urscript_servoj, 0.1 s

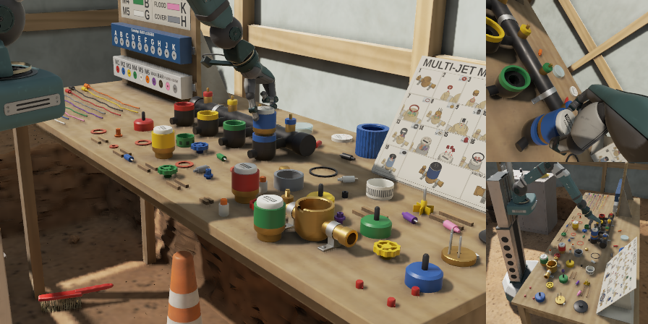R joints 15 47 98 -3 -17, 664 -159 118, 0 -18 -98, 100 -3 0, 33, tips 15 14 125, 14 79 125, 6 44 71. Torso joints 724. Base. Camera -555 -1088 504, 73 60 -32, 63 -77 1
servoj([0.2644, 0.8166, 1.7074, -0.0523, -0.3010])
rq_move(168)
set_thumb([0.015, 0.014, 0.125])
set_index([0.014, 0.079, 0.125])
set_middle([0.006, 0.044, 0.071])
set_torso([0.724])
set_base([0.000, 0.000, 0.0000])

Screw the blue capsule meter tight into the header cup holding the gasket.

servoj([0.2688, 0.8181, 1.7021, -0.0402, -0.2176])
rq_move(208)
set_thumb([0.018, 0.051, 0.114])
set_index([0.020, 0.042, 0.114])
set_middle([0.006, 0.044, 0.069])
set_base([0.000, 0.000, -0.0001])
